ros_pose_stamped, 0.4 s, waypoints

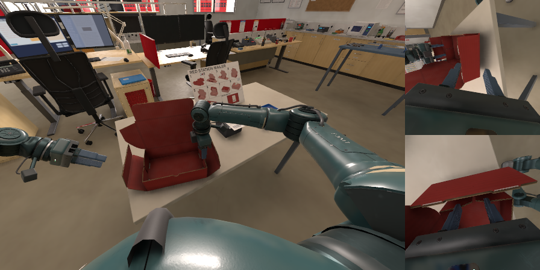R 487 -129 83, 0 -1 -100, -100 1 0, 52. L 485 250 150, -4 -75 -66, 30 62 -72, 52. Base. Head -16 43. Camera 108 -22 547, 70 -20 -68, -27 -96 0
right_pose: {position: {x: 0.4869, y: -0.1286, z: 0.0831}, orientation: {x: 0.703, y: -0.711, z: 0.004, w: 0.002}}
right_gripper: {position: 0.0520}
left_pose: {position: {x: 0.4849, y: 0.2502, z: 0.1502}, orientation: {x: 0.147, y: 0.898, z: -0.411, w: 0.047}}
left_gripper: {position: 0.0523}
base: {forward: 0.0000, left: 0.0000, turn_left: 0.000}
head: {pan: -0.278, tilt: 0.750}

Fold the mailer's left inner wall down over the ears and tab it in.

right_pose: {position: {x: 0.4884, y: -0.1296, z: 0.0780}, orientation: {x: 0.702, y: -0.712, z: 0.003, w: 0.004}}
right_gripper: {position: 0.0522}
left_pose: {position: {x: 0.4914, y: 0.2449, z: 0.1233}, orientation: {x: 0.075, y: 0.885, z: -0.460, w: 0.020}}
base: {forward: -0.0001, left: 0.0000, turn_left: 0.000}
head: {pan: -0.276, tilt: 0.750}
